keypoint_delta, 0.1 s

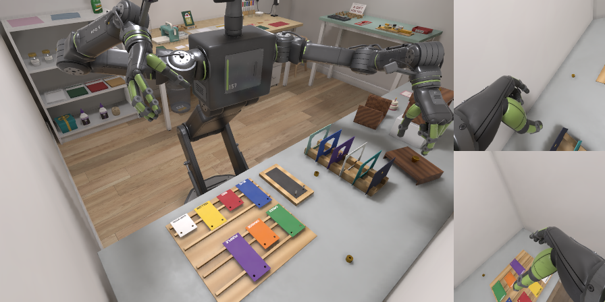R -120 277 526, 71 64 -28, -42 7 -90, 96, tips 15 -12 123, 21 106 124, 4 106 125, -13 107 122, -28 104 102. L 501 424 564, -6 100 -7, -18 6 98, 48, tips 15 -4 124, 15 -90 125, 6 -44 74, -10 -40 66, -22 -39 60. Base. Camera 683, 1 63 77, 100 -1 0

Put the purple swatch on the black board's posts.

R500500500 L469546472550500505521497494t500501500i500500500m500500500r500500501l500500500
